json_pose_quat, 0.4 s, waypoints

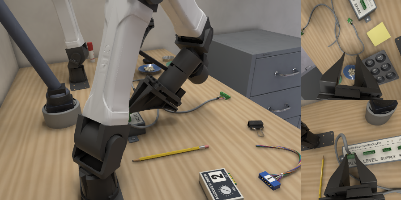R 169 -130 829, -69 -1 -72, 0 100 0, 20. L 265 145 909, 0 -27 -96, -73 65 -19, 32. Camera 59 -631 1103, 27 85 -45, 94 -33 -5
{"right": {"position": [0.169, -0.130, 0.829], "rotation": [0.373, 0.001, -0.928, 0.003], "gripper": 0.020}, "left": {"position": [0.265, 0.145, 0.909], "rotation": [0.052, 0.397, -0.908, 0.125], "gripper": 0.032}}

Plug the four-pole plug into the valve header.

{"right": {"position": [0.169, -0.131, 0.828], "rotation": [0.373, 0.002, -0.928, 0.005], "gripper": 0.010}, "left": {"rotation": [0.053, 0.397, -0.908, 0.125]}}
